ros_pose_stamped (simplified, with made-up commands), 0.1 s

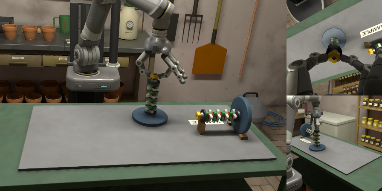R 545 276 216, 0 0 -100, 42 91 0, 32, tips 0 -29 158, 30 124 157, 0 27 160, -30 125 157. Base. Camera 1807 -28 713, -89 19 -41, 16 98 9
pose: {position: {x: 0.5454, y: 0.2758, z: 0.2159}, orientation: {x: 0.213, y: 0.977, z: 0.001, w: 0.001}}
gripper: {position: 0.0323}
thumb: {thumb_x: 0.0000, thumb_y: -0.0288, thumb_z: 0.1576}
index: {index_x: 0.0303, index_y: 0.1243, index_z: 0.1571}
middle: {middle_x: 0.0000, middle_y: 0.0267, middle_z: 0.1602}
ring: {ring_x: -0.0303, ring_y: 0.1246, ring_z: 0.1566}
base: {forward: 0.0000, left: 0.0000, turn_left: 0.000}

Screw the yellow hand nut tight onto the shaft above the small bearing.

pose: {position: {x: 0.5456, y: 0.2764, z: 0.2155}, orientation: {x: 0.199, y: 0.980, z: 0.001, w: 0.001}}
gripper: {position: 0.0263}
thumb: {thumb_x: 0.0000, thumb_y: -0.0280, thumb_z: 0.1576}
index: {index_x: 0.0303, index_y: 0.1239, index_z: 0.1577}
middle: {middle_x: 0.0000, middle_y: 0.0229, middle_z: 0.1603}
ring: {ring_x: -0.0303, ring_y: 0.1238, ring_z: 0.1573}
base: {forward: -0.0002, left: 0.0000, turn_left: 0.000}
